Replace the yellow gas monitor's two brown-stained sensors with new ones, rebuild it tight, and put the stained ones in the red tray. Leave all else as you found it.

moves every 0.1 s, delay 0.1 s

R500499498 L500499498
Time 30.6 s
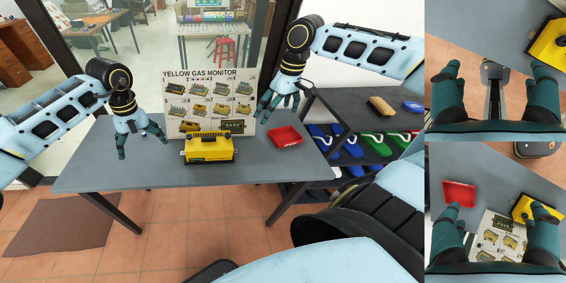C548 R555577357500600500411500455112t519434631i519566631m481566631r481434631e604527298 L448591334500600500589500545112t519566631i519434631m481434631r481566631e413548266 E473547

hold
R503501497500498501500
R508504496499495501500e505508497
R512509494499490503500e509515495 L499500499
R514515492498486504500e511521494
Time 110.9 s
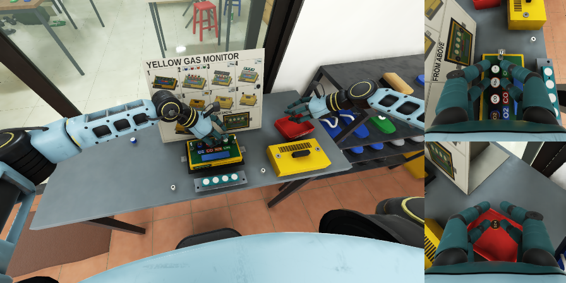C556 R582614364446574540560500580015t519484631i519515631m481516631r481484631e623550269 L510609333566574512518500402015t519515631i519484631m481484631r481516632e410562284 E489556

Lr500493497
Lm500507498
R499500498 L499500499
R499504498500501499500m500493498 L499504498
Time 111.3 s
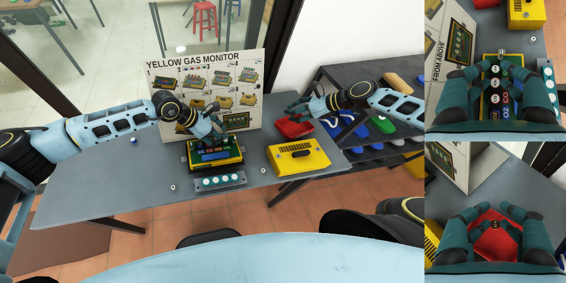C556 R582614364446574540560500580015t519484631i519515631m481516631r481484631e623550269 L509609333566574512518500402015t519515631i519484631m481484631r481516631e410562283 E489556

R500510498 L499508498
R500518498 L499512498
R500523499m500493497r500507497 L499512499
R499522498 L499510499
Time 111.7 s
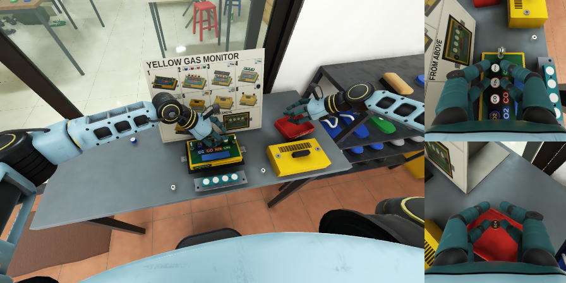C556 R582617364447574541561500579015t519484631i519515631m481516631r481484631e623551269 L509612333566574512518500402015t519515631i519484631m481484631r481516631e410563283 E489556

R500517499 L499507499e503500502
R499511498 L499504499r500493498
R499506499
R499502499
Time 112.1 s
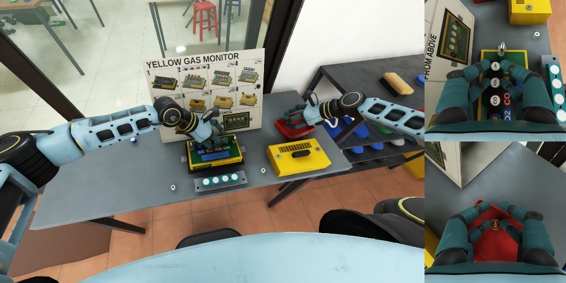C556 R582624363447574540561500580015t519484631i519515631m481516631r481484631e622553270 L509615333566574512518500402015t519515631i519484631m481484631r481516631e410564283 E489556

Rr500508498 Lm500508498
hold
hold
Rt500493500i500507500m500500499r500500499 Lt500507500i500493500m500500499r500500498
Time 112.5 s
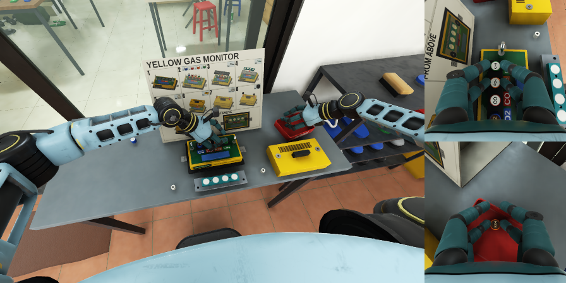C556 R582624363447574541561500579015t519484631i519515631m481516631r481484631e622554271 L509615333566574512518500402015t519515631i519484631m481484631r481516631e410564283 E489556

Rm500502498r500498498 Lm500498498r500502498
Rm500502499r500497499 Lm500497498r500503498
Rm500503499r500497499 Lm500497499r500503499
Rm500504500r500496500 Lm500496500r500504500
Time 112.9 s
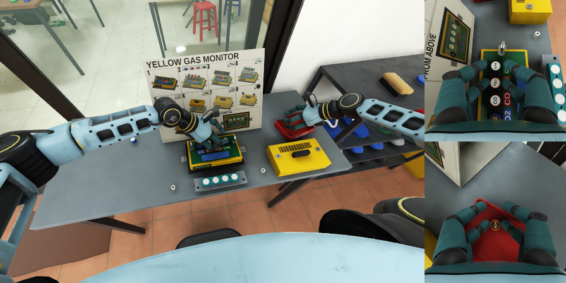C556 R582625363447575541561500579028t519478631i519522631m481518630r481482630e622554271 L509615333566574512518500402028t519522631i519478631m481482630r481518629e410564283 E489556

Rm500504501r500496501 Lm500496501r500504501
hold
Rr500498501 Lm500498501r500502501
L500498499r500501501
R500498499
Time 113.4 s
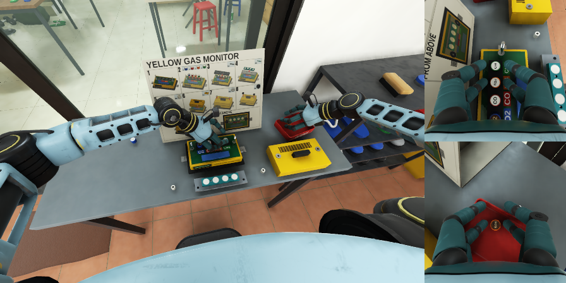C556 R582624363447574541561500579029t519477631i519522631m481522631r481478631e622554271 L509615333566574512518500402029t519522631i519478631m481478631r481522630e410564283 E489556

R500494499 L499494499
R500488499 L499490498
R497479498500499500500 L494482499500500501500
R493469496500498500500 L486476500500499502500
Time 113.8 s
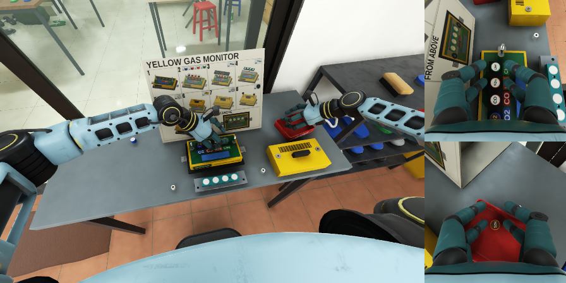C556 R583622363447574541561500579029t519477631i519522631m481522631r481478631e622553270 L509613333566574512518500402029t519522631i519478631m481478631r481523631e410563283 E489556

R482466492500494499500 L472473503500497503500
R468471487499489498500 L456475504499495504500
R453478482498483497500 L443477506499494505500
R441483478497479496500 L436480507498493505500
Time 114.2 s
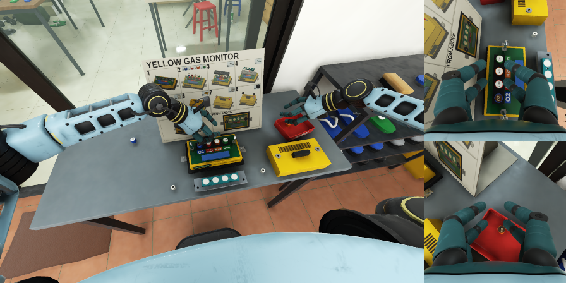C556 R576613361445575536554499584029t519477631i519522631m481522631r481478631e623550269 L499605334563576514522501402029t519522631i519478631m481478631r481523631e404558282 E489556

R435484476498476495500e492508519 L433480508498493506500
R433485474498475495500e489507524 L433481507498492506500
R433485474498475495500e487509526 L433482507498492506500
R433485473498476495500 L432484507498492506500
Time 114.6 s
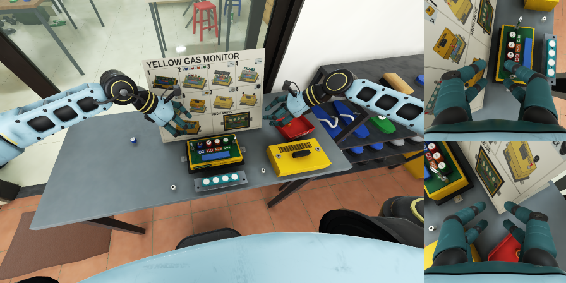C556 R555608353442579519530499595029t519477631i519522631m481522631r481478631e621552274 L478598337557580518530501405029t519522631i519478631m481478631r481523631e394554273 E489556

R433485474499476495500 L431488508497492506500
R432485474499476495500 L430493508497492506500
R433486474500476495500 L432504508497493506500
R434487474500476495500 L436517507497493506500e490498485
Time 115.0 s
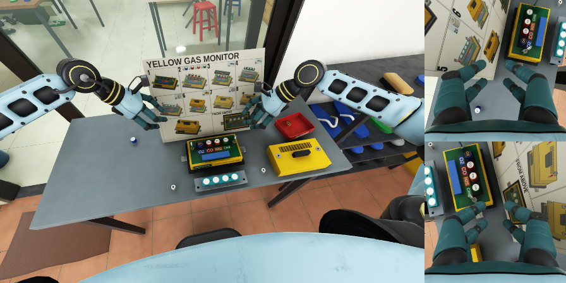C556 R532603344444583502503500600029t519477631i519522631m481522631r481478631e615556284 L455594341550584521539500408029t519522631i519478631m481478631r481523631e387550265 E489556

R434492475501476495500 L442532506497494505500
R434500474501476495500 L448542505498494505500
R434507474501476495500e448507538 L456546504498495504500
R434510474502476496500 L464543504499495504500
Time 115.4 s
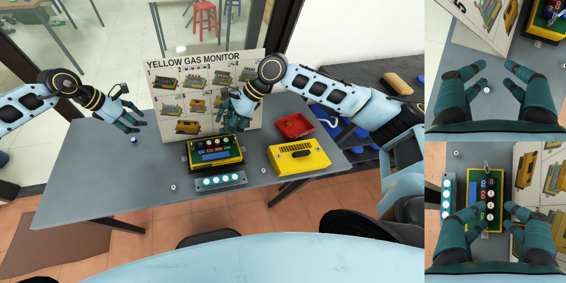C556 R510601336452587487475500597029t519477631i519522631m481522631r481478631e602560298 L436605343544587522545500411029t519522631i519478631m481478631r481523631e384551260 E489556

R440513476502479496500 L473535502
R451518480502483497500 L481526501
R467523485501488498500 L490517500500499502500
R483528492 L496510500
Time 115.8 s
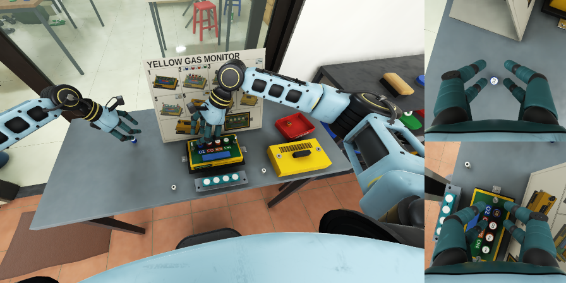C556 R491606329460589478453501588029t519477631i519522631m481522631r481478631e585562308 L427617344541589522548500412029t519522631i519478631m481478631r481523631e384555259 E489556

R494527496 L500506499500499501500
R500521498
R501513499
hold
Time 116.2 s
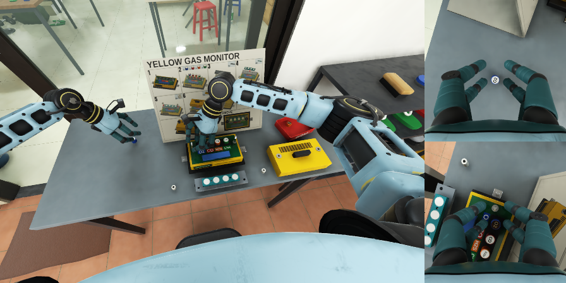C556 R488615327461589477449501586029t519477631i519522631m481522631r481478631e579566309 L426619344540589522549500413029t519522631i519478631m481478631r481523631e384556259 E489556

R501502499501500500500
hold
hold
hold
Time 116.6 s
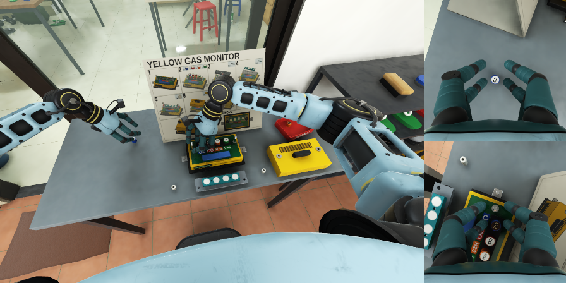C556 R488616327461589477449500586029t519477631i519522631m481522631r481478631e580567309 L426619344540589522549500413029t519522631i519478631m481478631r481523631e384556259 E489556

hold
hold
R502500500 L502499500
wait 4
L501503499
L501508498
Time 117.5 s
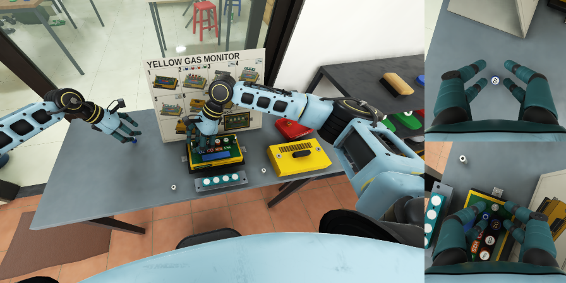C556 R488616327461589477449500586029t519477631i519522631m481522631r481478631e580567309 L426619345540589522549500413029t519522631i519478631m481478631r481523631e384556259 E489556

L501513498
L501515498
L501513499
L501510499
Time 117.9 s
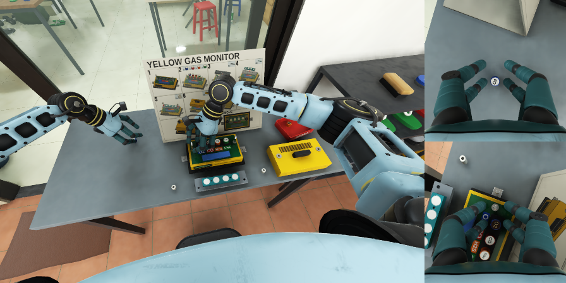C556 R488616327461589477449500586029t519477631i519522631m481522631r481478631e580567309 L426623345540589522549500413029t519522631i519478631m481478631r481523631e385557260 E489556

L501506499
L500504499
hold
hold
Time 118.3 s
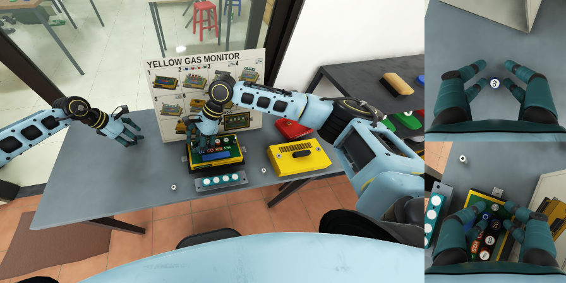C556 R488616327461589477449500586029t519477631i519522631m481522631r481478631e580567309 L427626345540589522549500413029t519522631i519478631m481478631r481523631e385559260 E489556

hold
Rt500505500i500494499m500496500r500505500 L501499499t500496500i500505500m500504500r500495500
hold
Rt500505500 Lt500496500m500504500
Rt500504500i500496500m500496500r500504500 Lt500496500i500504500m500504500r500496500
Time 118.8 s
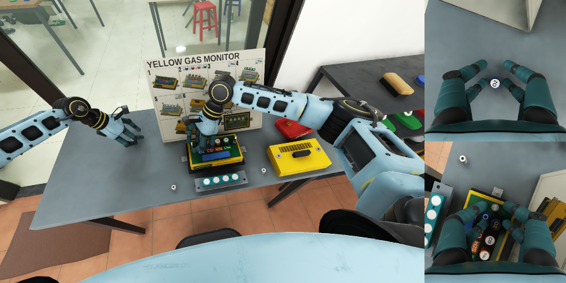C556 R488616327461589477449500586022t519481631i519519631m481520631r481481631e580567309 L426626345540589522549500413023t519520631i519480631m481480631r481520631e385559260 E489556

Rt500502499i500498499m500498499r500503499 Lt500498499i500504499m500503499r500496499
Rt500505499i500492498m500492498r500508498 Lt500495498i500509497m500509497r500491497
Rt500508497i500487495m500487495r500513495 Lt500499500i500502500m500502500r500498500
Rt500509497i500486495m500485495r500515494 Lt500496499i500506498m500508498r500492498
